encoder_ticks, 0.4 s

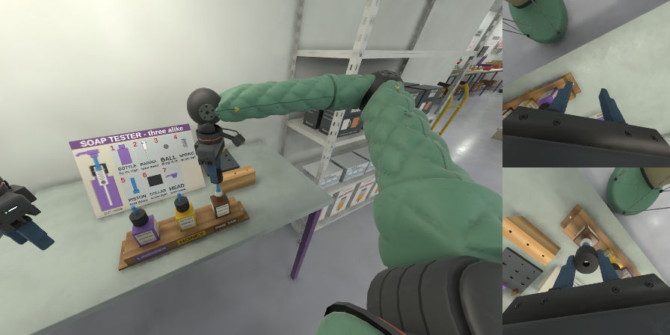R joints 109 47 -97 129 -76 88 -158, 568 -123 214, 0 -1 -100, -86 52 0, 39. L joints 102 69 -87 137 -77 96 -149, 519 284 212, 0 0 -100, 61 79 -1, 51. Torso joints 623. Base. Camera 140 -37 539, 73 -36 -58, -44 -90 0
3288,2580,949,3517,1187,3047,254,39,3209,2827,1053,3602,1171,3140,353,51,623,0,0,2048

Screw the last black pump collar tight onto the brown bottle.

3264,2581,939,3525,1156,3034,260,31,3209,2827,1053,3602,1171,3140,353,51,623,0,0,2048
